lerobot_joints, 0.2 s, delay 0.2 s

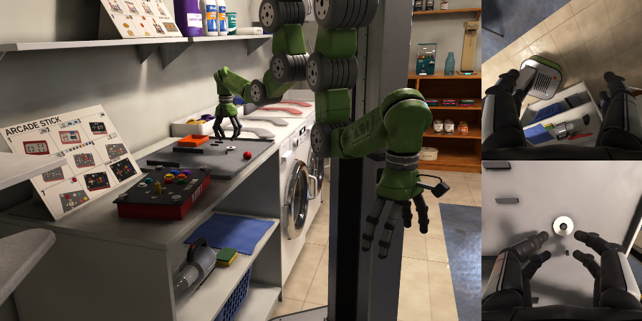R joints 75 -15 62 56 134 129 -84, 190 -590 68, 0 1 -100, -80 60 0, 38, tips 18 -27 147, 18 27 147, -18 27 147, -18 -27 147. L joints 89 -21 14 125 105 165 -141, 85 438 76, 0 0 -100, 92 39 0, 126, tips 18 74 147, 18 -74 147, -18 -74 147, -18 74 147. Torso joints 817. Base. Camera 568 1067 477, -24 -93 -29, -96 27 -5
{"right_j1.pos": 74.6, "right_j2.pos": -15.4, "right_j3.pos": 61.7, "right_j4.pos": 56.2, "right_j5.pos": 134.2, "right_j6.pos": 128.7, "right_j7.pos": -83.8, "right_grip.pos": 30, "right_thumb_x.pos": 18.3, "right_thumb_y.pos": -27.3, "right_thumb_z.pos": 147.0, "right_index_x.pos": 18.4, "right_index_y.pos": 27.1, "right_index_z.pos": 146.6, "right_middle_x.pos": -18.4, "right_middle_y.pos": 26.7, "right_middle_z.pos": 146.9, "right_ring_x.pos": -18.4, "right_ring_y.pos": -26.7, "right_ring_z.pos": 147.0, "left_j1.pos": 88.9, "left_j2.pos": -20.9, "left_j3.pos": 14.0, "left_j4.pos": 125.1, "left_j5.pos": 105.2, "left_j6.pos": 164.6, "left_j7.pos": -141.0, "left_grip.pos": 100, "left_thumb_x.pos": 18.4, "left_thumb_y.pos": 74.0, "left_thumb_z.pos": 146.6, "left_index_x.pos": 18.4, "left_index_y.pos": -74.0, "left_index_z.pos": 146.5, "left_middle_x.pos": -18.4, "left_middle_y.pos": -74.0, "left_middle_z.pos": 146.5, "left_ring_x.pos": -18.4, "left_ring_y.pos": 74.1, "left_ring_z.pos": 146.5, "t1.pos": 816.5, "forward.pos": 0.0, "left.pos": 0.0, "turn_left.pos": 0.0}

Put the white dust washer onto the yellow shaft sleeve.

{"right_j1.pos": 75.0, "right_j2.pos": -14.8, "right_j3.pos": 61.2, "right_j4.pos": 55.9, "right_j5.pos": 134.3, "right_j6.pos": 127.9, "right_j7.pos": -83.8, "right_grip.pos": 31, "right_thumb_x.pos": 18.3, "right_thumb_y.pos": -27.4, "right_thumb_z.pos": 147.0, "right_index_x.pos": 18.4, "right_index_y.pos": 27.6, "right_index_z.pos": 146.6, "right_middle_x.pos": -18.4, "right_middle_y.pos": 26.8, "right_middle_z.pos": 146.9, "right_ring_x.pos": -18.4, "right_ring_y.pos": -26.8, "right_ring_z.pos": 147.0, "left_j1.pos": 88.9, "left_j2.pos": -20.9, "left_j3.pos": 14.0, "left_j4.pos": 125.2, "left_j5.pos": 105.2, "left_j6.pos": 164.5, "left_j7.pos": -141.0, "left_grip.pos": 100, "left_thumb_x.pos": 18.4, "left_thumb_y.pos": 74.0, "left_thumb_z.pos": 146.6, "left_index_x.pos": 18.4, "left_index_y.pos": -74.1, "left_index_z.pos": 146.5, "left_middle_x.pos": -18.4, "left_middle_y.pos": -74.1, "left_middle_z.pos": 146.5, "left_ring_x.pos": -18.4, "left_ring_y.pos": 74.1, "left_ring_z.pos": 146.5, "t1.pos": 816.5, "forward.pos": 0.0, "left.pos": 0.0, "turn_left.pos": 0.0}
